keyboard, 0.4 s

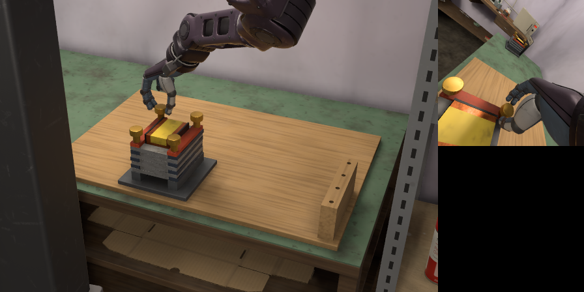R -112 567 1109, 0 100 0, -79 0 62, 31, tips 13 18 104, 20 61 105, 5 61 105, -9 34 55, -18 33 50. Base. Camera 700, 1 51 86, 100 -1 0

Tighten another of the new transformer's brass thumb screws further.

> f1 s1 x5 thumb 0 4 0 index 0 -5 0 middle 0 -5 0
